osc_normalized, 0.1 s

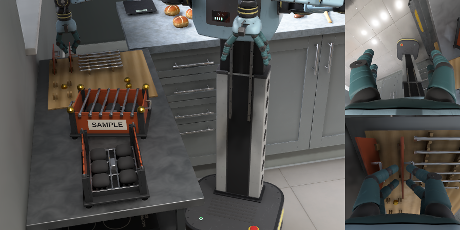R 62 -724 90, -1 0 -100, -50 86 0, 14, tips 19 -15 131, 19 15 131, -19 15 131, -19 -16 131. L 397 108 296, 0 0 -100, 0 -100 0, 112, tips 19 66 131, 19 -66 131, -19 -66 131, -19 66 131. Base. Camera 1821 395 960, -80 -30 -51, -33 94 -4

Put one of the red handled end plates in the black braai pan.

[0.000, 0.000, 0.000, 0.000, 0.000, 0.000, 0.77, 0.000, 0.014, 0.000, 0.000, -0.012, 0.000, 0.000, -0.019, 0.000, 0.000, 0.016, 0.000, 0.000, 0.000, 0.000, 0.000, 0.000, 0.000, -1.00, 0.000, 0.000, 0.000, 0.000, 0.000, 0.000, 0.000, 0.000, 0.000, 0.000, 0.000, 0.000, 0.000, 0.000, 0.000]
